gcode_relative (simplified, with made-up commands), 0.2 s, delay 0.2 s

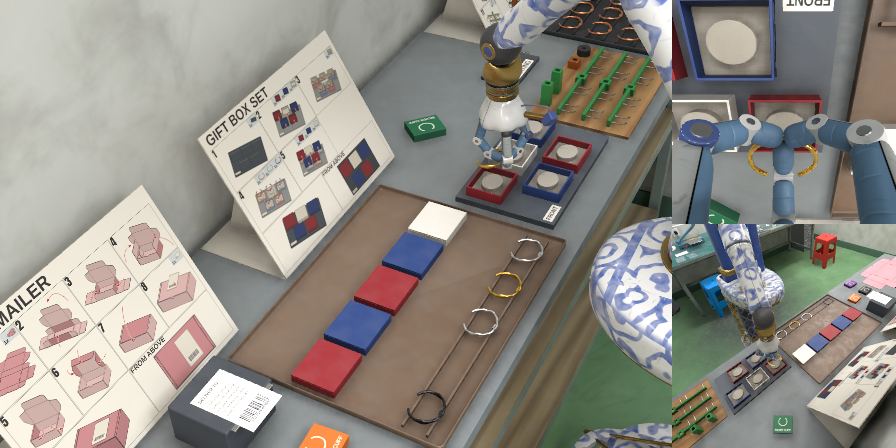R 483 -203 82, -8 -1 -100, 51 86 -5, 3, tips 0 -10 132, 8 4 132, -9 5 132. Base. Camera -44 1222 1172, 42 -65 -63, -86 -50 -6

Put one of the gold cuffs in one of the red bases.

G91 G1 X-1.1 Y0.4 Z-13.6 A-0.2 B1.6 C0.4 S0.0
